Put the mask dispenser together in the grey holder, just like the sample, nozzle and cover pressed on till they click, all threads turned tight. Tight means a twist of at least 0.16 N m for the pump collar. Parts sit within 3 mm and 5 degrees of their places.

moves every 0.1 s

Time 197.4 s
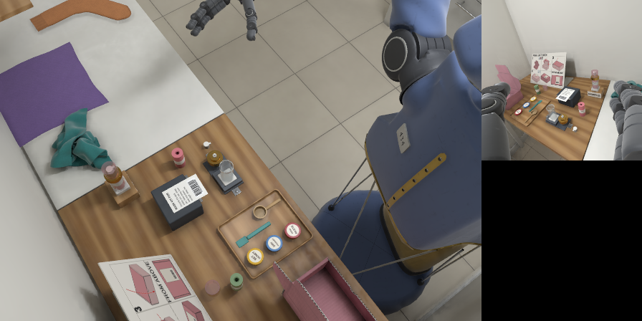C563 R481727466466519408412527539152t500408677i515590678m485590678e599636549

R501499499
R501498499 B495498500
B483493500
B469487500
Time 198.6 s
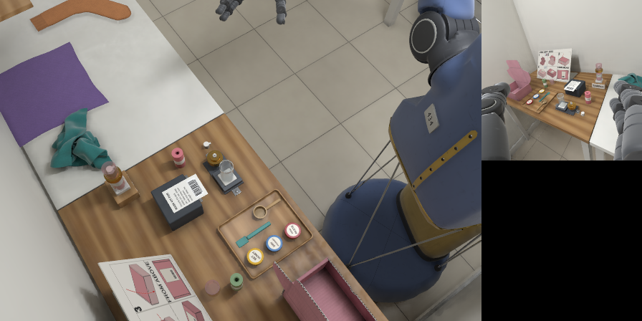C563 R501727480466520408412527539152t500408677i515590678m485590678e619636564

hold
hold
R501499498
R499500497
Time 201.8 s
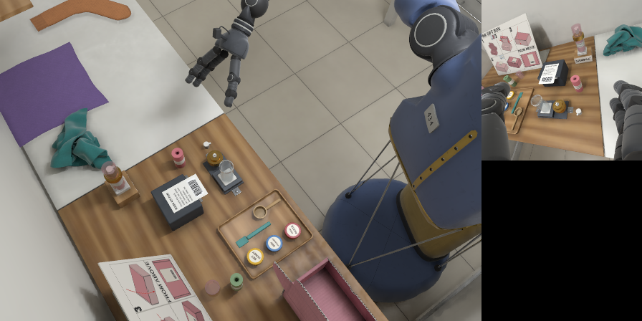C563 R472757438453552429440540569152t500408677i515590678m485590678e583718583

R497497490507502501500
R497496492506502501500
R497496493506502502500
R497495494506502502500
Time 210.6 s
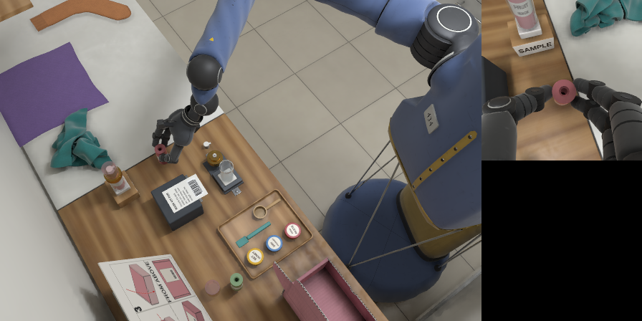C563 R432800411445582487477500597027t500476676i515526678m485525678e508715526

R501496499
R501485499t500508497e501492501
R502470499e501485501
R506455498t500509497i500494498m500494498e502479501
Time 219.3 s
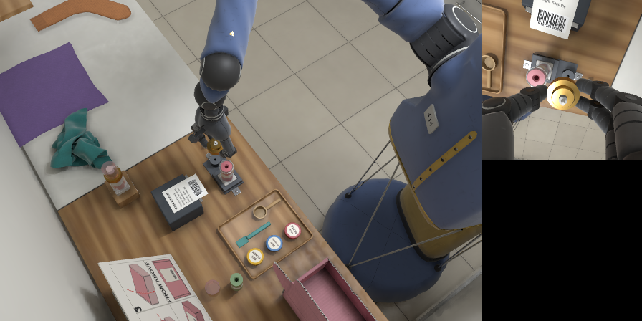C563 R476779403500600500425500566040t500469676i515530677m485532678e508660501

R516500482500475499500e496496487
R511499487500483499500
R506499494500491500500
hold
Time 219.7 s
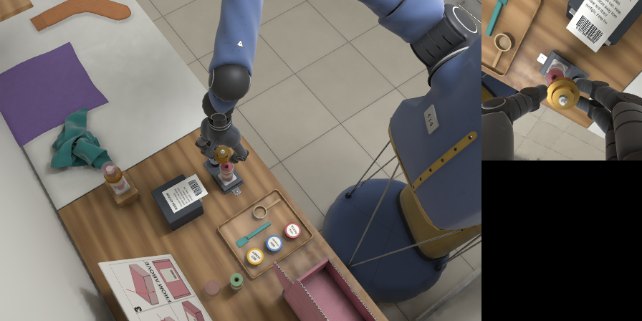C563 R481780397500600500410500543040t500469676i515530677m485532678e507658496

hold
hold
R505500492
R509502487
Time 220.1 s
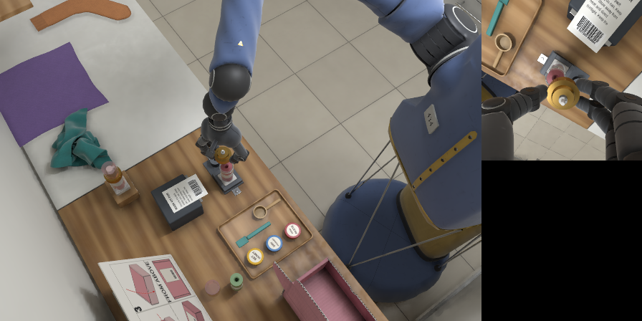C563 R481780396500600500410500543040t500469676i515530677m485532678e506658495

R507506489
R504510495
R502514499
R501515500
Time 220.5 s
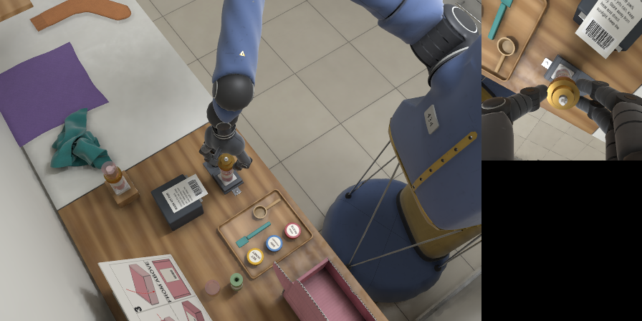C563 R483785393500600500410500543040t500469676i515530677m485532678e504661493

R501511499
R502507499
R502505499
R501504499
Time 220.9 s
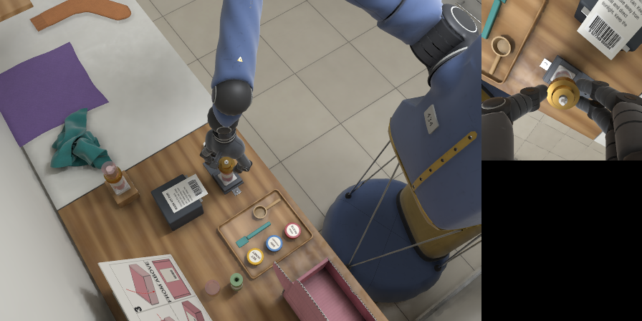C563 R483789393500600500410500543040t500469676i515530677m485532678e503663492

R501502499
R501501500
hold
hold
R501501500500505500500t500516495i500488497m500486496
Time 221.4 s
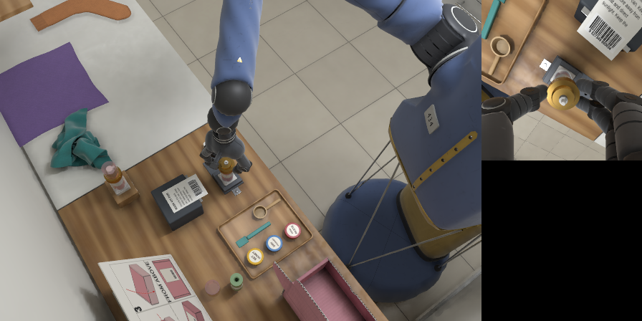C563 R483790393500600500410500543040t500469676i515530677m485532678e503664492

R501501500500512500500t500517495i500487497m500485496
R501501499500527500500e499505502
R501501499500541500500
R501501500500547500500
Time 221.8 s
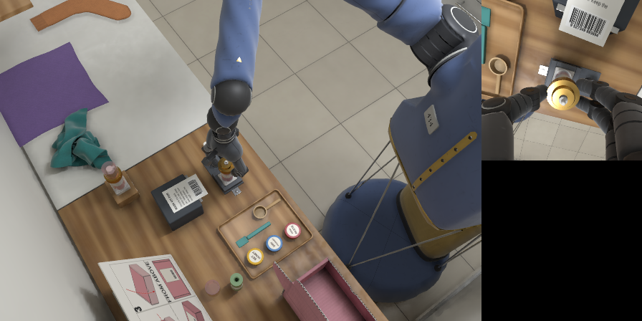C563 R483790393500600500432500574039t500469676i515530677m485532678e502665493

R501501500500548500500e497510504
R501501500500548500500
R501501500500548500500
R501501500500548500500
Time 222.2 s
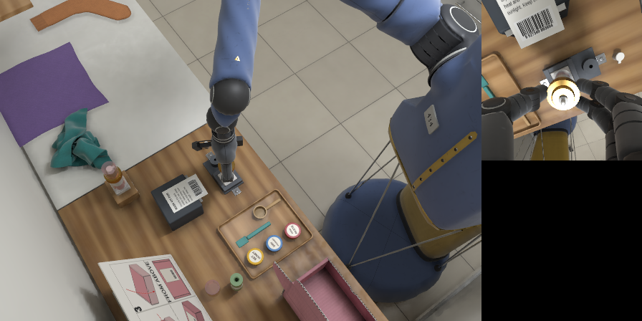C563 R482790393500600499499501600039t500469676i515530677m485532678e501670495

R501501500501548500500e497509502
R502501500501549500500
R502501500500549500500
R502501501500548500500e498511504
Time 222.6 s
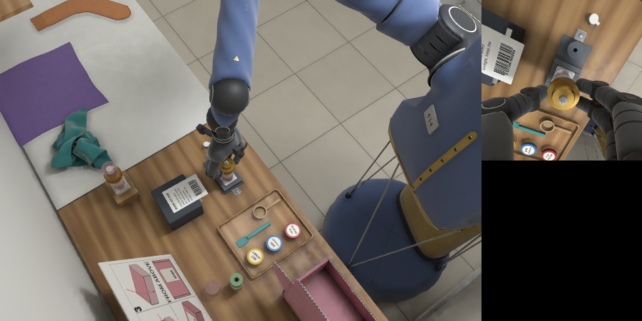C563 R482790394500600500566500575039t500469676i515530677m485531678e500673496

R502501501500548500500
R502501500500548500500e498509503
R502501500500548499500
R503501500500548499500
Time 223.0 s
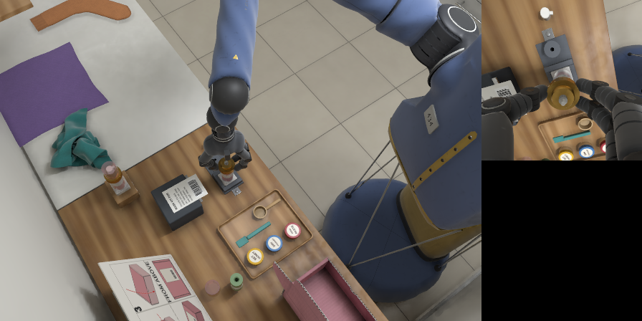C563 R482790394500600499599500512039t500469676i515530677m485531678e500676497

R503501499500548500500e498509502
R503501499501546500500
R503501499500544499500e501495497
R502501499500544499500e502491498
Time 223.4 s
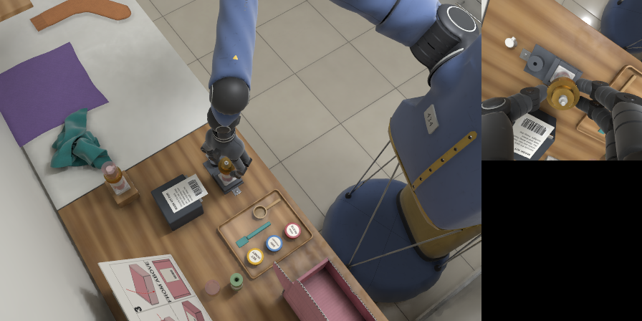C563 R482790394500600500584500445039t500469676i515530677m485531678e500677497

R503501499500544500500
R503501499500546500500e498509501
R502501499500547500500
R502501498500547500500e498509502
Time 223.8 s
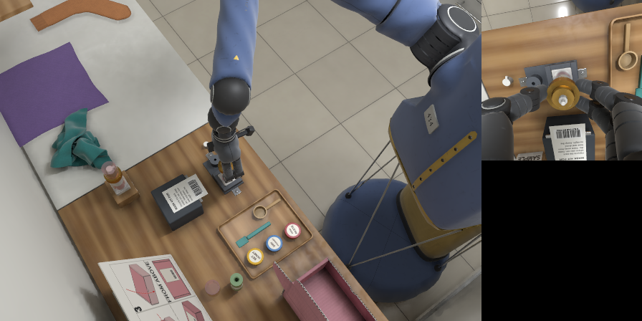C563 R483790394500600500529500404039t500469676i515530677m485531678e499678497

R502501498499545500500
R502501498499544500500e502494500
R502501498500544499500e502489497
R502501498500544500500t500516495i500489498m500487497e500499499
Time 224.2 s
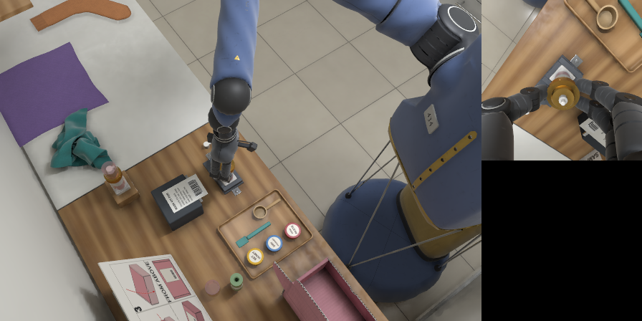C563 R483790394500600500462500407039t500469676i515530678m485531678e500675496

R502501498499537500500t500512496i500492498m500490497e502495500
R501501499499527500500t500509497i500494498m500492498e503489498
R501501499500512500500t500504499i500497499m500497499
R502500499500497500500t500500501i500501500m500501500
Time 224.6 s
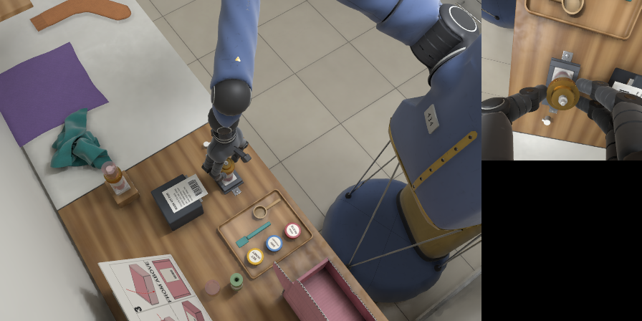C563 R483790394500600500429500430041t500468676i515530677m485532678e500672495

R502500500500478500500t500499500i500502500m500502500
R501500501500461500500t500498500i500503500m500503500e502496500
R501499500500454500500t500497500i500503500m500503500
R501497499500453500500e502493499
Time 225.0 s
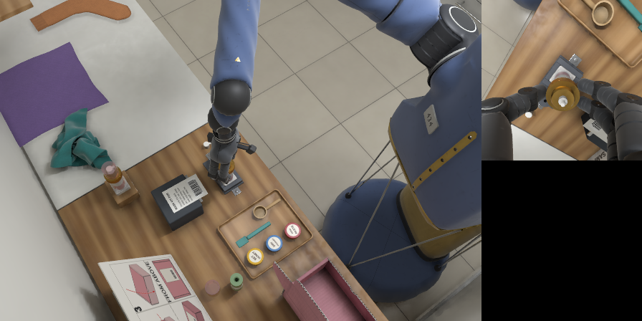C563 R483791394500600500471500404046t500465676i515533678m485535678e501670495

R500498500500453500500m500501500
R500499500500453500500t500499500i500501500e502493498
R500499499500454500500
R500498499500454501500t500499500e502494496
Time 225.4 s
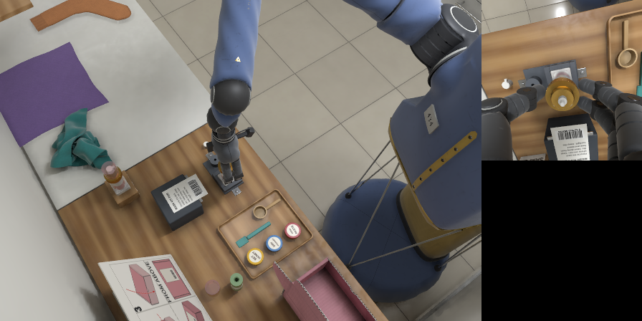C563 R483791394500600500542500409049t500464677i515535678m485536678e502666494

R501498499500453501500
R501499499500453500500i500501500e502493496
R501499499500453500500
R501498499500453500500e502493495
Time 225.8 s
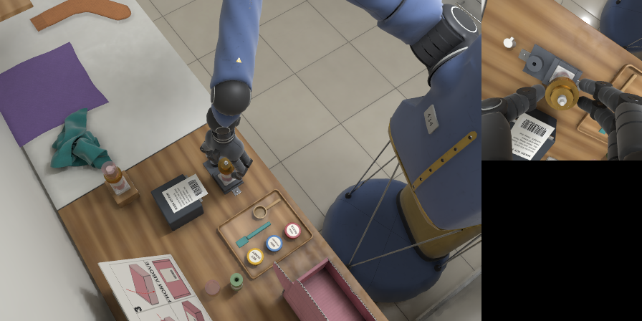C563 R482790394500600500591500459050t500463677i515535678m485536678e503662492

R501499499500454500500
R501498499500454501500e503491496
R501498499500453501500
R501498498500453500500
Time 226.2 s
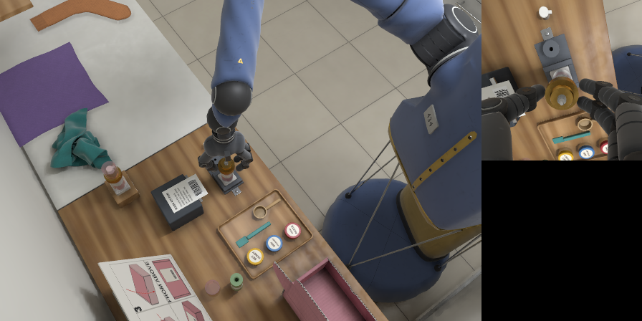C563 R482790394500600500595500530050t500463677i515536678m485536678e505658490

R501499499500454500500e502493495
R502499499500453500500
R502498499500458500500t500502500m500499500
R502499499500468500500t500507499i500496500m500496500e496512506
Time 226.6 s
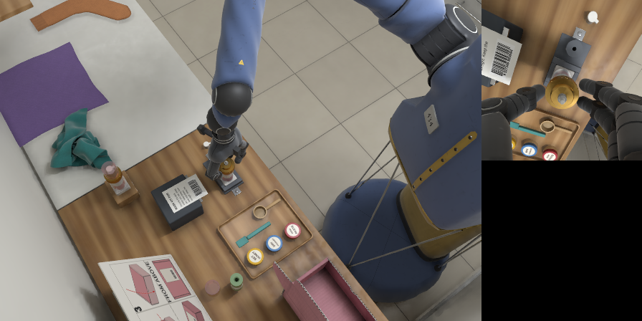C563 R483790394500600500555500584050t500463677i515536678m485536678e506654488

R501499499500479500500t500505500
Rt500505500i500496500m500496500
R501499499500501501500t500498500i500501500m500496500
R502499499500507501500t500503499i500499500m500499500
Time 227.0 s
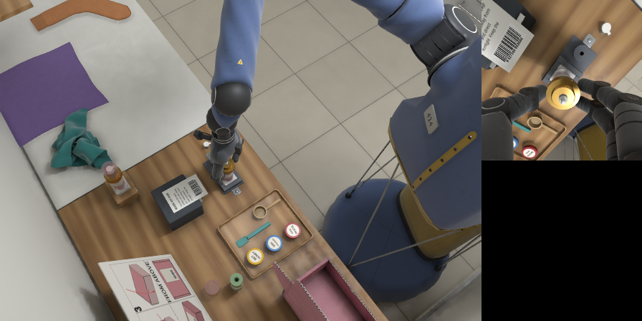C563 R483791393500600500539500592043t500467677i515533678m485532678e505657489

R501500500500517500500t500510498i500493499m500494499
R500500500500532500500t500517495i500488497m500490497
R501500500500543500500t500518495i500487497m500488497
R501500500500547500500t500518495i500486497m500487497e497511505
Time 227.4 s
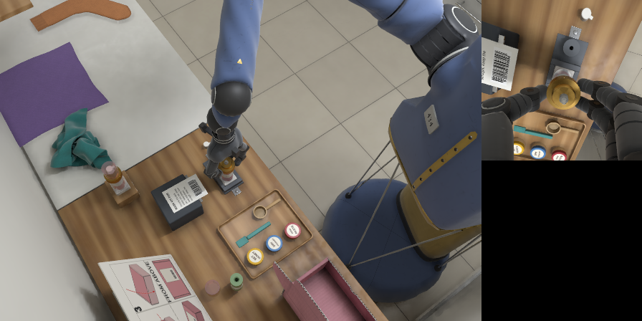C563 R482791394500600500575500566040t500469676i515532678m485531677e503661491

R501499500500547500500
R502499500500547500500
R502500500500547500500e496512503
R501500500500547500500
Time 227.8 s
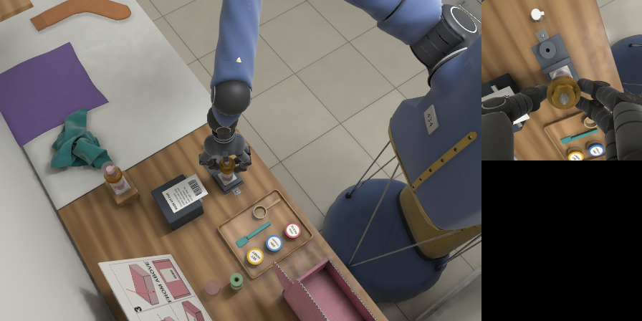C563 R482791394500600500600500500039t500469676i515532678m485530678e503665493

R502500500500547499500e497510503
R502500500500547499500
R502500499500546500500
R502500499501546500500e497510502
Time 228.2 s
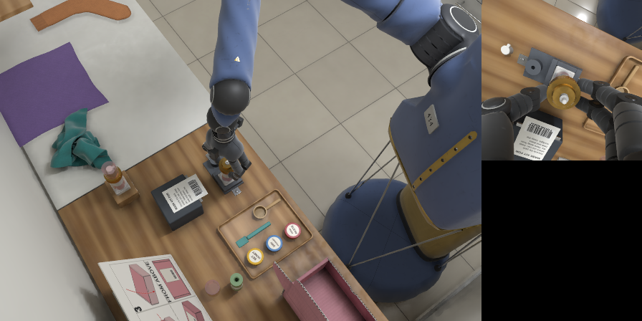C563 R482791394500600500575500434039t500469676i515532678m485530678e501669495

R502500499500547500500
R502500499500547500500e498509503
R503500500500547500500
R503500499500547500500
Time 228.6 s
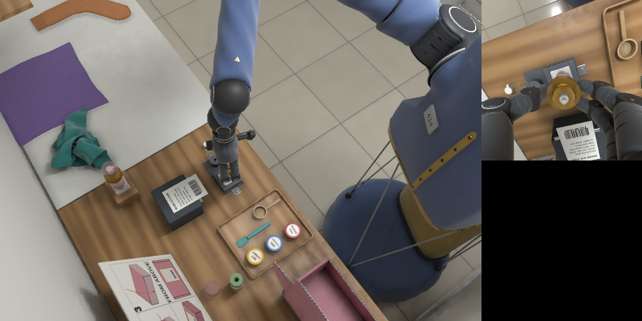C563 R483791394500600500513500401039t500469676i515532678m485530678e501672495

R502500499500547499500e498508503
R502500499500547499500
R502500498500545500500t500515495i500488497m500489497e498507502
R502499498500536500500t500512497i500490498m500491498e501494498
